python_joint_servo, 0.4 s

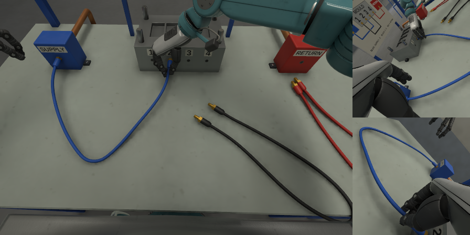R joints 102 13 -98 69 117 -53 -44, 558 35 53, 4 0 -100, 0 100 0, 2, tips 17 37 125, 26 55 127, 8 54 126. L joints 39 69 5 101 97 -96 -31, 448 420 166, 0 0 -100, -65 76 0, 96, tips 15 12 123, 21 -104 125, 4 -107 125. Torso joints 232. Base. Head 1 59. Camera 165 1 420, 52 1 -86, 2 -100 0
right.servo_j([1.778, 0.231, -1.709, 1.212, 2.036, -0.919, -0.766])
right.gripper.move(0.002)
right.move_thumb(0.017, 0.037, 0.125)
right.move_index(0.026, 0.055, 0.127)
right.move_middle(0.008, 0.054, 0.126)
left.servo_j([0.689, 1.202, 0.092, 1.759, 1.701, -1.675, -0.540])
left.gripper.move(0.096)
left.move_thumb(0.015, 0.012, 0.123)
left.move_index(0.021, -0.104, 0.125)
left.move_middle(0.004, -0.107, 0.125)
torso.move(0.232)
base.move(0.000, 0.000, 0.000)
head.move(0.020, 1.030)

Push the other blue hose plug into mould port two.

right.servo_j([1.809, 0.258, -1.744, 1.278, 2.036, -0.871, -0.736])
right.gripper.move(0.000)
right.move_thumb(0.020, 0.072, 0.108)
right.move_index(0.019, 0.036, 0.119)
right.move_middle(0.004, 0.038, 0.117)
left.servo_j([0.690, 1.201, 0.091, 1.759, 1.701, -1.675, -0.540])
left.move_index(0.021, -0.106, 0.124)
head.move(0.019, 1.029)
